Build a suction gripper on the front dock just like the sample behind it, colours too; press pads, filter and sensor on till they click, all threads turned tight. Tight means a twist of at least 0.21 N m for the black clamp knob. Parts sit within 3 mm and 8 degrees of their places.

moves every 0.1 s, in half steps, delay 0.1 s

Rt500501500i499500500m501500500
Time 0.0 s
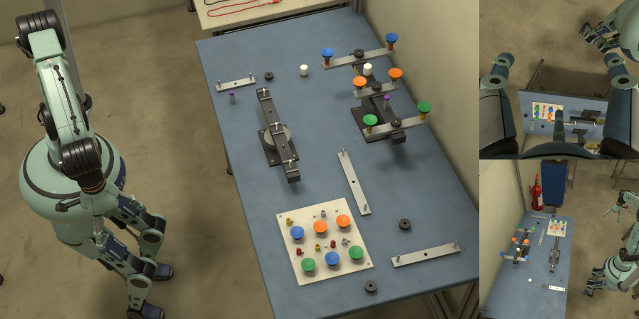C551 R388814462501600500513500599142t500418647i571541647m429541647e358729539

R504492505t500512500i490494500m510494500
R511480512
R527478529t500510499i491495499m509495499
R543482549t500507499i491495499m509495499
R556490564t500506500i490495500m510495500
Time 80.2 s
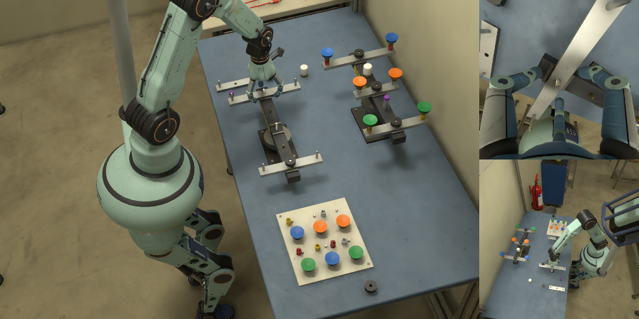C551 R484871619501600501523501403068t500460647i537522647m462522647e447741579

R500496500t500501500
R500482500
R498466503
R484454521
R469454542499500502500
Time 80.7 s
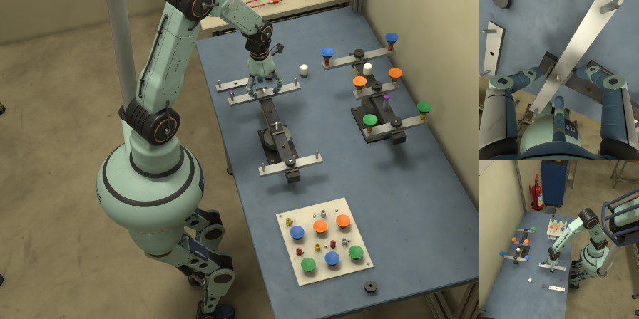C551 R483865620501600501523501403063t500461647i534520647m466520646e445739577

R452472564
R440492583499502502500
R435506591
R434516588
R437532583
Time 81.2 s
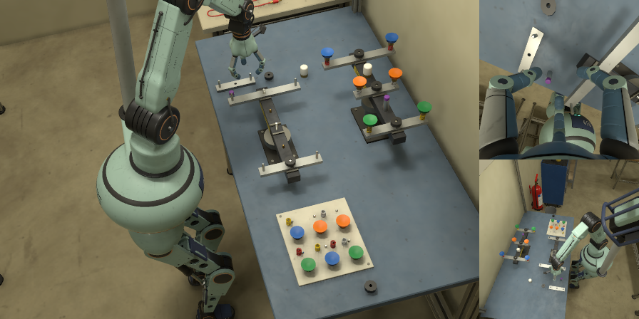C551 R469861640501600500522500402062t500461647i534520647m466520646e439739584

R441546577
R461560553501500503500
R480562528
R494548510
R498526499
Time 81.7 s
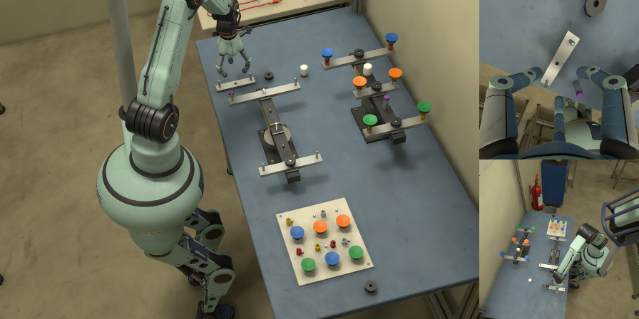C551 R458875654500600499522499402062t500461647i534520647m466520646e439747600

R499512497
hold
hold
hold
hold
R501510498
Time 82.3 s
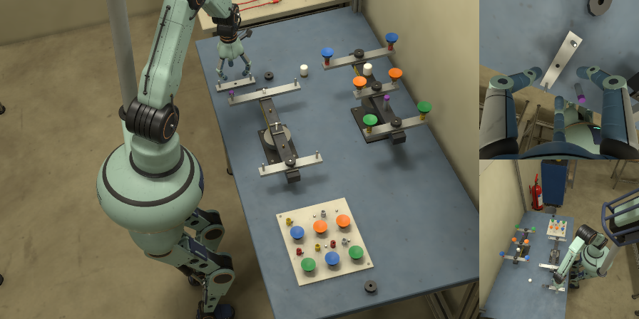C551 R457877654500600500522500402062t500461647i534520647m466520646e439749601

R503524499502500501500
R503536499
R503542499
R501542498
R500540500
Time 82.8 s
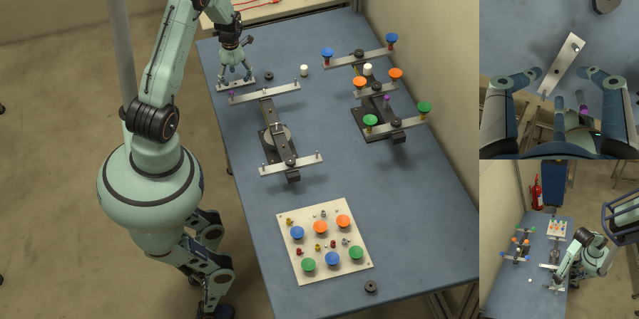C551 R458885654499600500522501402062t500461647i534520647m466520646e442753605

R500534500
R500526500
R500518500
R500512500
hold
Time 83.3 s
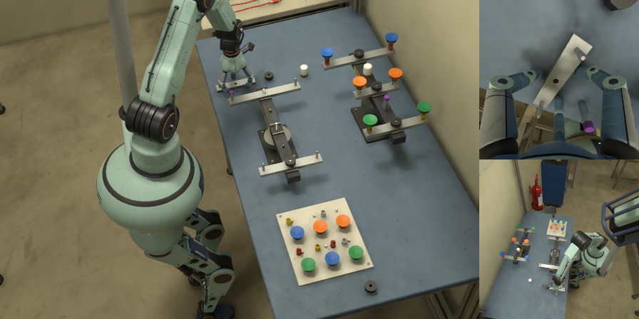C551 R458893654499600501522501402062t500461647i534520647m466520646e444758609

hold
hold
Rt500517500i490494500m509495500
hold
Rt500517499m508495500
Rt500511499
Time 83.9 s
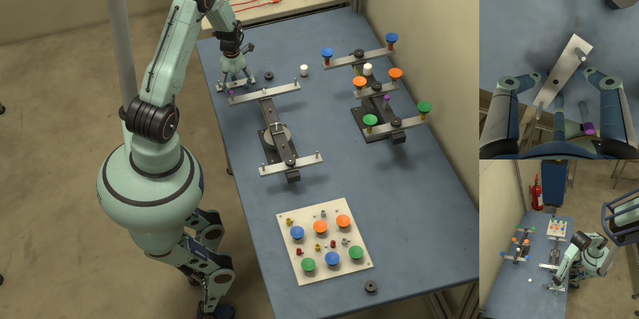C551 R458893654499600501522501402046t500473647i528516647m472517647e444758609

Rt500517497i495496499m505495500
Rt500521494i493493497m507492499
Rt500524491i492489496m509489498
Rt500525488i492485495m510485496
Rt500525486i492480494m510481494
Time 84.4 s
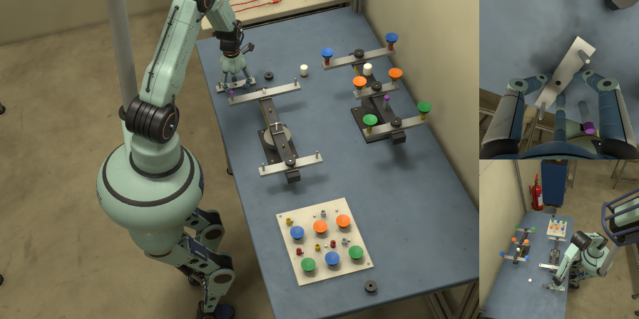C551 R458893654499600501522501402040t500479649i525519647m475519648e444758609

Rt500523486i492479493m508478493
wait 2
R500484500
R501464498
R506442494
R514428490
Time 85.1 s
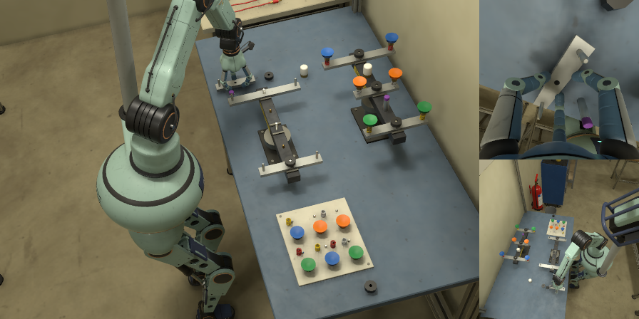C551 R458889654499600501522501402039t500476648i524516646m475516647e443756607

R527422480
R539424465t500506499i503497501m499499499
R549430453t500508499i505495501m498498498
R554440445t500511498i506493501m497496498
R557452437t500513497i505491500m496493498
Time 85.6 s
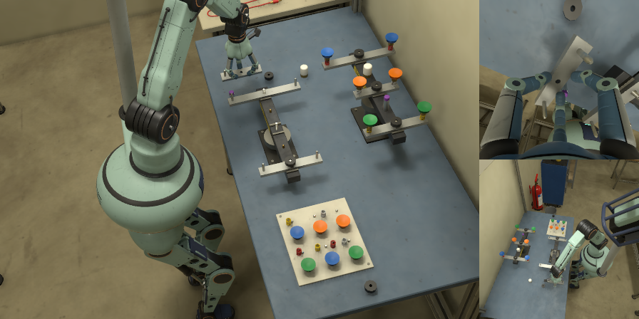C551 R466870646499600501522501402038t500478648i524517647m476517647e441744593

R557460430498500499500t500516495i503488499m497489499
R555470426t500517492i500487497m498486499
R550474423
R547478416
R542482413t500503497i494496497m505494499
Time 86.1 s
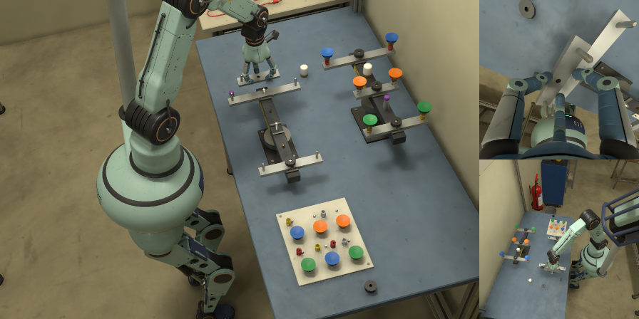C551 R481860627499600501522501402041t500479648i528516648m473518647e442738578

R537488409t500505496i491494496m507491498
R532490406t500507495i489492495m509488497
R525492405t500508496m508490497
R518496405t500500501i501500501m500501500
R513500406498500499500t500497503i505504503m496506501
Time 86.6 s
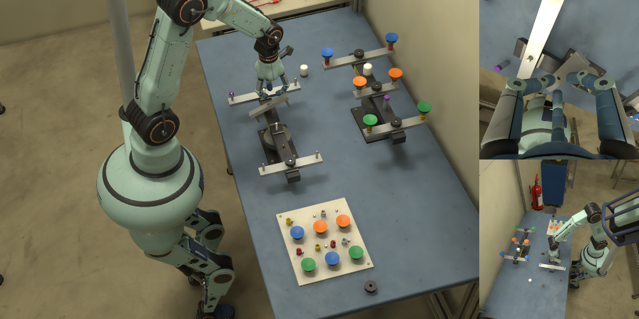C551 R491856602499600502522502402022t500485643i518510644m480507645e440734566

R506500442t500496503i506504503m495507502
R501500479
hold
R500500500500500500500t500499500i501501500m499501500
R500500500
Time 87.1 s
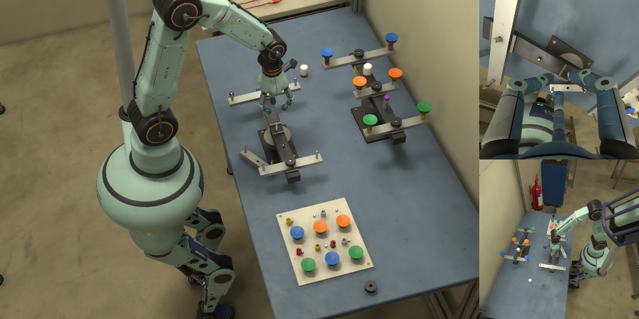C551 R492856589500600501522501402032t500482646i524513646m476514647e438732561

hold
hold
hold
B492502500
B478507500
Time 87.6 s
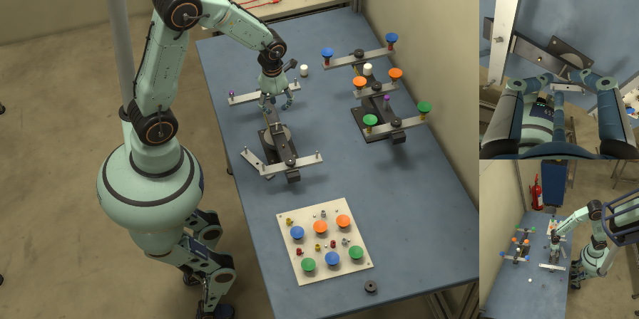C551 R492856589500600502522502402034t500481646i524514646m476514647e438732561

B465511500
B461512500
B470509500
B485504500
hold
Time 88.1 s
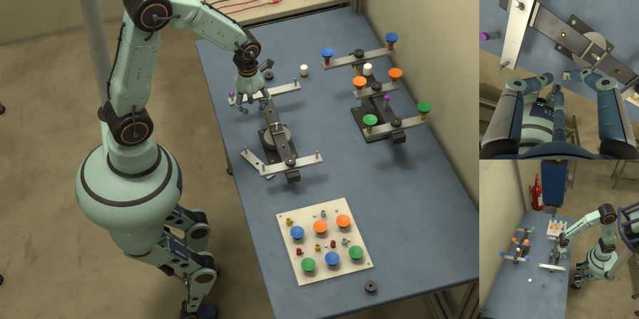C551 R474856591500600502522501402034t500481646i524514646m476514647e422732562

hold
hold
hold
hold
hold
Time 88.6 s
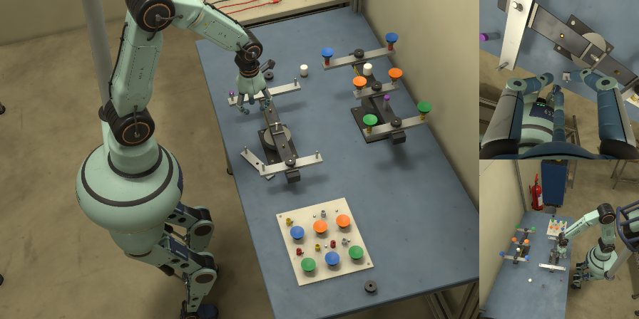C551 R475856591500600502522502402034t500481646i524514646m476514647e422732562

hold
R498500492500488500500t500484500i506503500m494503500
R496500483500472500500t500480500i509505500m491505500
R496500473500456500500t500483500
R495502466500444500500i505503500m495503500
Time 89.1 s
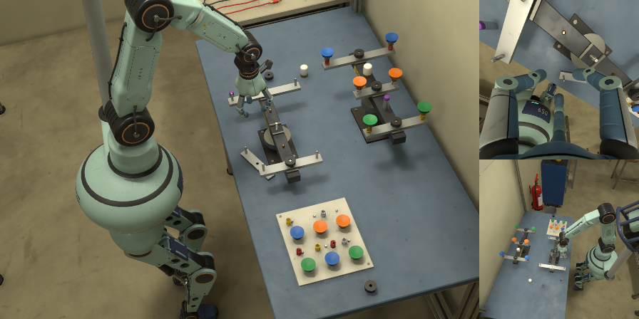C551 R475856588500600502536502407053t500465646i530517647m470517647e421732562

R494504461498434499500
R494506458498426499500
R494510458500422500500
R494516458500422500500
R493522462498422499500
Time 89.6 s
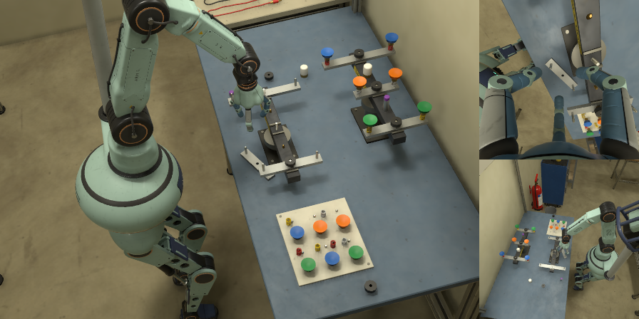C551 R473858577499600502586501449061t500461646i533519647m467519647e419731559

R494528468498422499500
R496534473498422499500
R497538479500424500500
R497542486500424500500
R498542492498424499500
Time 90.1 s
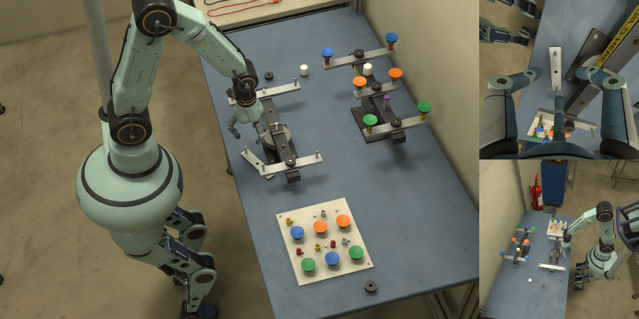C551 R472867570499600501598500519061t500461646i533519647m467519647e424733558

R499538497498434499500
R500532500500448500500
R500526500500470500500
R499520497
R498512499500498500500
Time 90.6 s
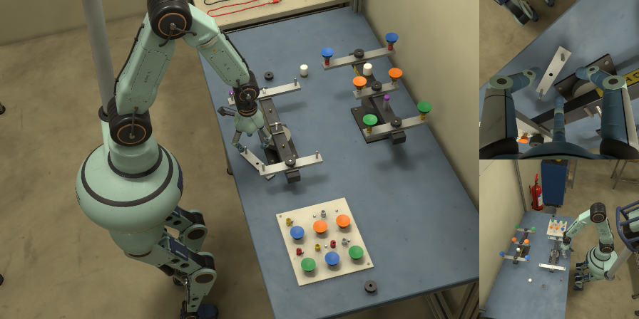C551 R472876569499600500579500561061t500461646i533519647m467519647e433737560

hold
hold
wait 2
R500510500
R499522502
R501534503501500498500
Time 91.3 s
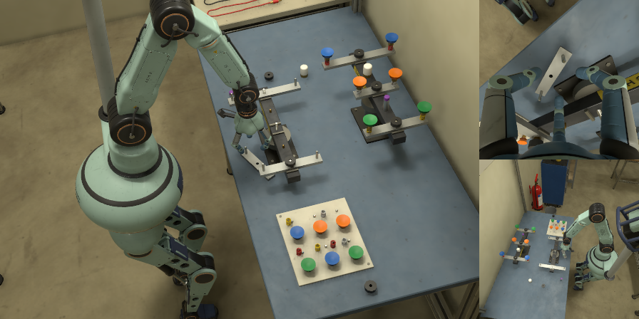C551 R472878569499600500579500561061t500461646i533519647m467519647e435738560

R501542503
R499544502
R499542502
R500534500
R500528500
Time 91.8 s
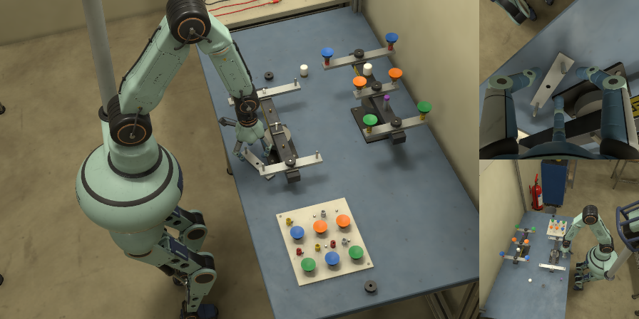C551 R472889569500600501579500561061t500461646i533519647m467519647e444744562

R500518500
R500510500
R500504500
hold
hold
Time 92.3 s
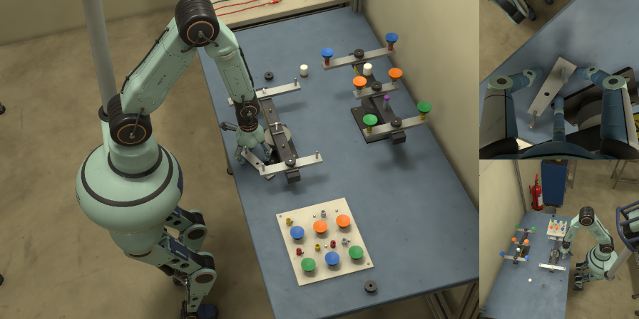C551 R472893569500600501579500561061t500461646i533519647m467519647e448748563

Rt500510500i491495500m509495500
Rt500516501
Rt500516501
Rt500512500
Rt500516498i497497500m503498500
Rt500521494i496495499m504496499
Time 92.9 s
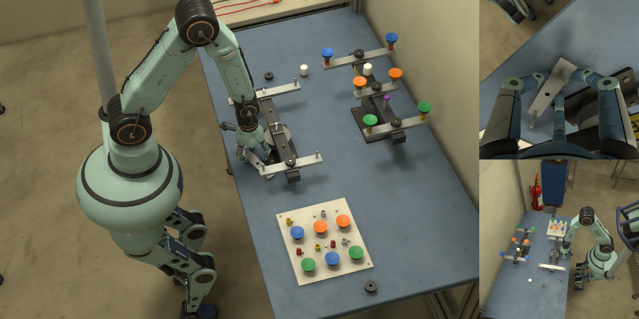C551 R472893569500600501579500561042t500474648i526517647m474516647e448748563

Rt500524491i495491498m505493498
Rt500525488i494487497m506488497
Rt500525486i493482495m506483495
Rt500523487i491478494m507479494
hold
hold
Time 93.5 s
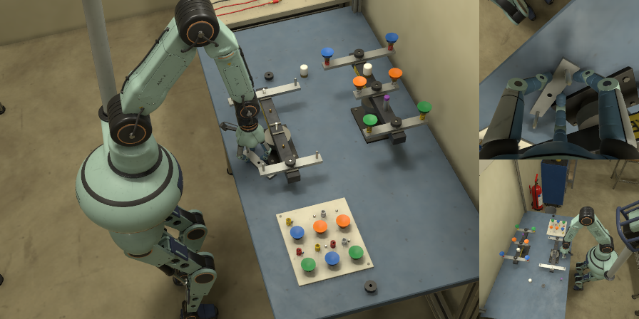C551 R472893570500600501579499561040t500478648i525518647m475518647e448748563

R498482499
R498460499
R500438500
R502422501500498500500
R502420501500482500500
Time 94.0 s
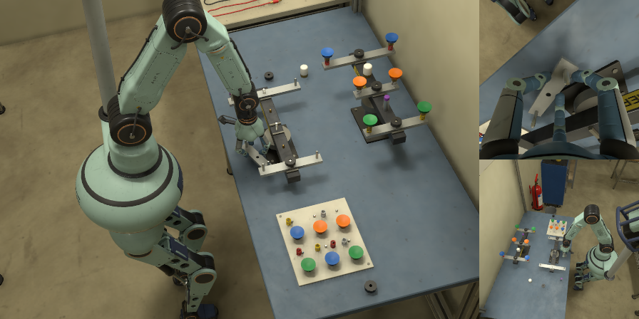C551 R472883570500600501579499561040t500477648i525517647m475516647e441742562

R502426501498464499500
R505438503497452501500
R510444506499448502500
R515450510500446500500
R521452516500446500500
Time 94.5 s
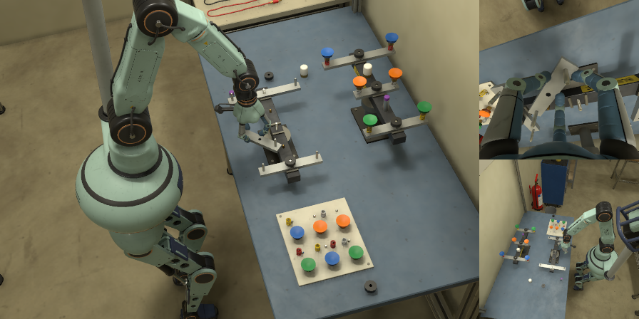C551 R473865571500600501550499586040t500477648i525517647m475516647e425733558

R525460523499446502500
R532470528500446500500
R539482532500446500500
R539494532500448500500
R529510526500454500500
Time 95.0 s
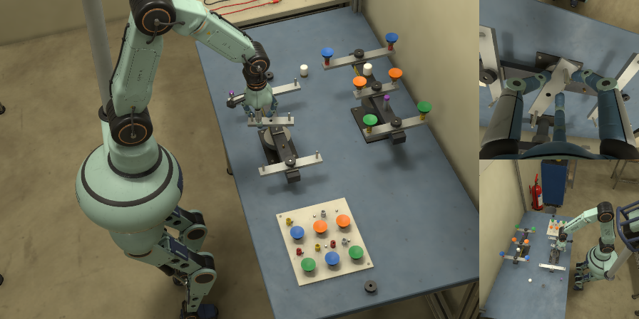C551 R481857578499600500501500600040t500477648i525517647m475516647e423732559

R516522515500464500500
R507524504501478498500
R502518501
R498510499500498500500
hold
